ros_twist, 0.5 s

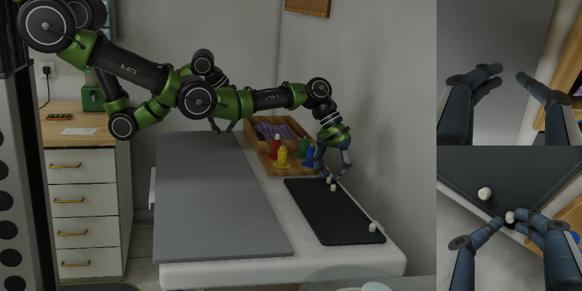R 802 -169 31, 0 -1 -100, -71 71 0, 15, tips 0 -17 146, 12 16 147, -12 15 146. L 530 122 80, 0 0 -100, 100 1 0, 19, tips 0 18 145, 12 -17 146, -12 -17 146. Base. Camera 342 -1245 513, 12 93 -34, 99 -12 2

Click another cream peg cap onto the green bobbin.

right_twist: {linear: {x: 0.001, y: 0.000, z: -0.006}, angular: {x: 0.00, y: 0.00, z: 0.00}}
right_gripper: {position: 0.014}
right_thumb: {thumb_x: 0.000, thumb_y: 0.002, thumb_z: 0.001}
right_index: {index_x: 0.000, index_y: -0.005, index_z: 0.000}
right_middle: {middle_x: 0.000, middle_y: -0.004, middle_z: 0.000}
left_twist: {linear: {x: 0.000, y: 0.000, z: 0.000}, angular: {x: 0.00, y: 0.00, z: 0.00}}
left_gripper: {position: 0.019}
left_thumb: {thumb_x: 0.000, thumb_y: 0.000, thumb_z: 0.000}
left_index: {index_x: 0.000, index_y: 0.000, index_z: 0.000}
left_middle: {middle_x: 0.000, middle_y: 0.000, middle_z: 0.000}
cmd_vel: {linear: {x: 0.000, y: 0.000}, angular: {z: 0.000}}
